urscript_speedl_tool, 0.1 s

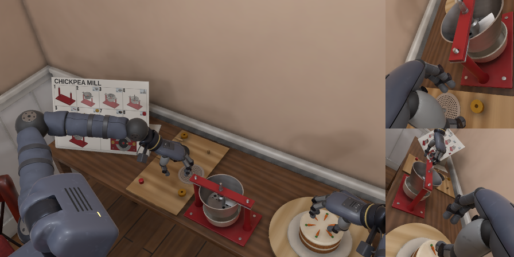R 265 868 573, -22 94 26, -62 -34 71, 36, tips 15 21 124, 24 73 126, 6 72 125, -10 40 66, -21 39 60. L -141 969 860, -1 100 0, -100 -1 -4, 48, tips 15 -15 124, 24 -78 125, 6 -78 125, -10 -41 66, -22 -39 60. Camera 1096, -6 67 74, 100 9 0

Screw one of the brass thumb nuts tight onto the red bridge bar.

speedl(in_tool([0.000, 0.000, 0.000, 0.00, 0.00, 0.00]), a=5) # right
rq_move(159) # right
set_thumb([0.000, 0.000, 0.000]) # right
set_index([0.000, 0.000, 0.000]) # right
set_middle([0.000, 0.000, 0.000]) # right
set_ring([0.000, 0.000, 0.000]) # right
set_little([0.000, 0.000, 0.000]) # right
speedl(in_tool([0.023, -0.020, 0.125, 0.09, 0.01, -1.14]), a=5) # left
rq_move(127) # left
set_thumb([0.000, 0.000, 0.000]) # left
set_index([0.000, 0.000, 0.000]) # left
set_middle([0.000, 0.000, 0.000]) # left
set_ring([0.000, 0.000, 0.000]) # left
set_little([0.000, 0.000, 0.000]) # left
